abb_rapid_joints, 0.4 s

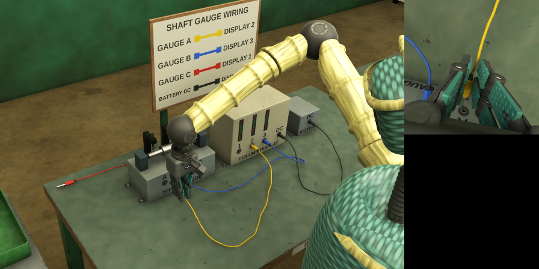R joints 122 31 55 115 -72 -65 87, 653 -61 934, 2 -1 -100, 26 97 0, 12. Torso joints 586. Base. Camera -47 740 1869, 51 -65 -56, -78 -63 2
MoveAbsJ [121.7,31.0,55.4,114.7,-72.0,-65.0,86.7], vmax, fine, tool0;
g_MoveTo 12.3;
Set_torso [585.8];
Set_base [0.0,0.0,0.0];

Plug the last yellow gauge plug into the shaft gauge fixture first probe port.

MoveAbsJ [120.8,29.8,55.2,112.8,-71.9,-64.5,85.9], vmax, fine, tool0;
g_MoveTo 7.0;
Set_base [0.1,0.0,0.0];
